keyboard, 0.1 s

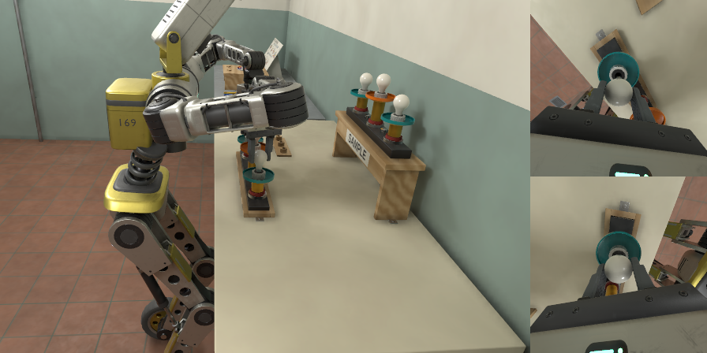R 15 463 1098, 0 100 0, -88 0 -47, 43. L -20 443 1391, 0 100 0, 79 0 -62, 43. Base. Camera 618, 3 43 90, 100 -7 0

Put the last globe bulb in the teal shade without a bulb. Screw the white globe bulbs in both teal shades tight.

R> x6 L> f3 w1 x6
